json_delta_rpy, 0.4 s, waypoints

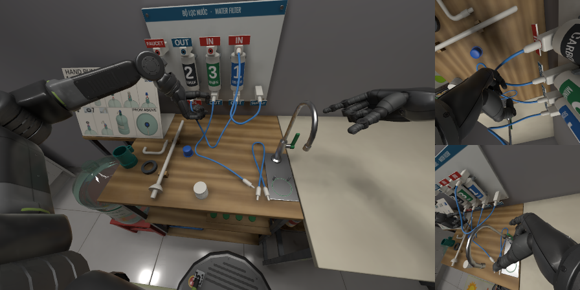R 525 -156 244, -28 81 -52, 95 15 -28, 72, tips 15 -12 123, 15 106 124, 6 44 74, -10 40 66, -21 39 60. L 589 206 174, 45 -83 -33, 19 -27 94, 14, tips 18 -26 107, 17 -68 108, 6 -43 74, -10 -40 66, -21 -39 59. Base. Head 18 39. Camera 176 27 481, 61 24 -75, 30 -95 -6

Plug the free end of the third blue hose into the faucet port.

{"right": {"position": {"x": 0.3, "y": -0.5, "z": 0.0}, "thumb": {"thumb_x": -0.2, "thumb_y": 0.3, "thumb_z": 0.1}, "index": {"index_x": 0.3, "index_y": 0.1, "index_z": 0.5}, "middle": {"middle_x": -0.3, "middle_y": -0.4, "middle_z": 0.0}, "ring": {"ring_x": 0.0, "ring_y": 0.0, "ring_z": -0.3}, "little": {"little_x": -0.5, "little_y": 0.0, "little_z": -0.3}}, "left": {"position": {"x": -63.0, "y": -36.6, "z": 2.6}, "rotation": {"roll": 13.0, "pitch": -9.0, "yaw": -21.7}, "thumb": {"thumb_x": 0.0, "thumb_y": 0.2, "thumb_z": -0.6}, "index": {"index_x": 0.2, "index_y": -0.7, "index_z": -0.2}, "middle": {"middle_x": -0.7, "middle_y": -0.3, "middle_z": 0.4}, "little": {"little_x": 0.1, "little_y": -0.6, "little_z": -0.2}}}
